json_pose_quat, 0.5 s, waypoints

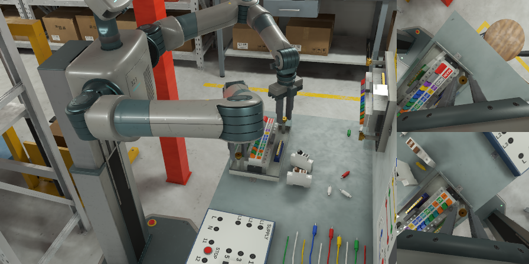R 432 26 78, 0 0 -100, -82 -57 0, 34. L 574 263 78, 0 0 -100, 70 71 0, 34. Base. Camera 624 -988 977, -25 76 -61, 97 24 -9
{"right": {"position": [0.432, 0.026, 0.078], "rotation": [0.001, -0.886, 0.464, -0.001], "gripper": 0.034}, "left": {"position": [0.574, 0.263, 0.078], "rotation": [0.000, -0.378, -0.926, 0.001], "gripper": 0.034}, "base": [0.000, 0.000, 0.000]}

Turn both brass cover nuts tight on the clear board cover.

{"right": {"position": [0.432, 0.026, 0.074], "rotation": [0.000, -0.928, 0.373, -0.001]}, "left": {"position": [0.574, 0.263, 0.076], "rotation": [0.001, -0.285, -0.959, 0.002]}}
